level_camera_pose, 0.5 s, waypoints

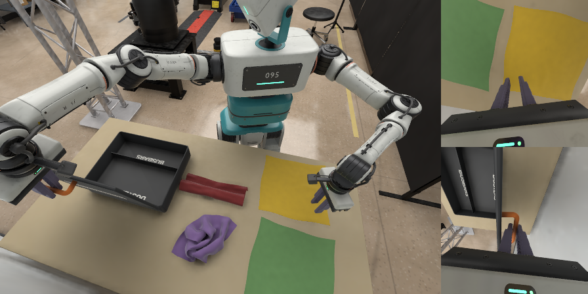R -435 452 217, -37 92 10, -28 0 -96, 12. L 339 710 269, 0 100 0, -8 0 100, 25. Base. Camera 780, -2 79 61, 100 2 0
R391613304463592510472500404012 L585678317500600500492500600025 B500500500

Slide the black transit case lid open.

R391613305465593508473498404009 L585677317500600500492500600025
